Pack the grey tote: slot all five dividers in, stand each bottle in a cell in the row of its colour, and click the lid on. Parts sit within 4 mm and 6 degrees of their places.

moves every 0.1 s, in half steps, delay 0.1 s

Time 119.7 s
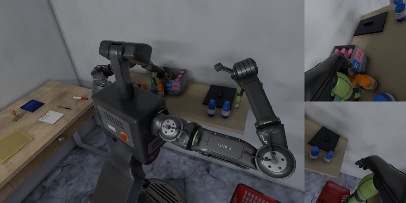C538 R582635413500600500566500575096t515488623i521606624m504606625r487607622l472604602e571624328 L493672519500600501407500464023t515480624i515427625m507457574r490459566l478461559e398648518

Lt500497500i500504500
L498502500t500497500i500504500
hold
Lt500497500i500504500
Lt500497500i500504500
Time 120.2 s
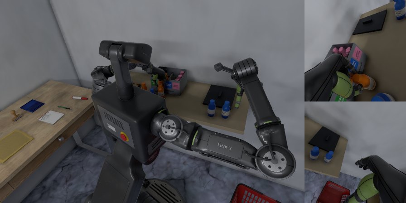C538 R582635413500600500566500575096t515488623i521606624m504606625r487607622l472604602e571624328 L493674519500600501407500464016t515475624i515433625m507457574r490459566l478461559e398648518

Lt500497500i500504500
Lt500497500i500504500
Lt500497500i500499500
Li500504499
Lt501491498i502510497m500500498r500500498l501500498
Lt501485496i502517495m500500497r500500497
L498494500t501484495m500500497l501500497
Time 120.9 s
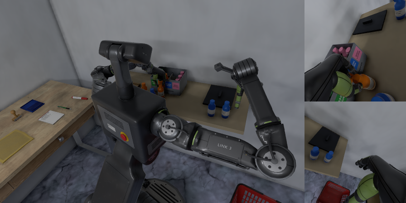C538 R582635413500600500566500575096t515488623i521606624m504606625r487607622l472604602e571624328 L493674519500600501407500464011t515472624i515436625m507457573r490459565l479461558e398648518

L498474500t501483495i502516495m500500497r500500497
L498446500m500500497r500500497l501500498
L498414500m500500497l500500498
L500390500m500500497r500500497l500500498
L501378504
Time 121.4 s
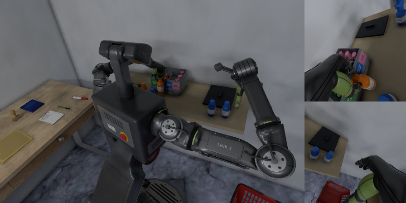C538 R582635413500600500566500575096t515488623i521606624m504606625r487607622l472604602e571624328 L493658519500600501407500464010t515472624i515437625m507457568r490460561l479460555e403643520

L504382515500504500500m500500497r500499497l500499498
L518422553500510500500
L531462594500516500500m500500497r500499498l500499498
L540492616500520500500
L541500620500520500500m500499498r500499498l500499499
